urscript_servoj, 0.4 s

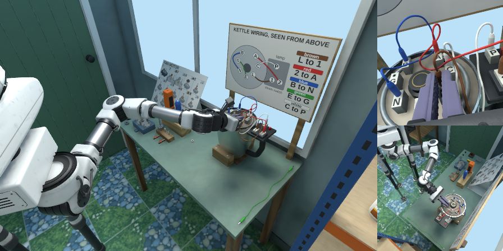R joints -70 99 85 113 146 71 99, 866 187 236, 84 40 -36, 43 -91 0, 7. Torso joints 561. Base. Camera 503 -429 726, 19 78 -60, 96 -27 -5
servoj([-1.2175, 1.7301, 1.4823, 1.9664, 2.5548, 1.2317, 1.7328])
rq_move(239)
set_torso([0.561])
set_base([0.000, 0.000, 0.0000])

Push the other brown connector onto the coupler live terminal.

servoj([-1.2066, 1.7065, 1.5206, 1.9499, 2.5374, 1.2216, 1.7358])
rq_move(255)
set_torso([0.560])
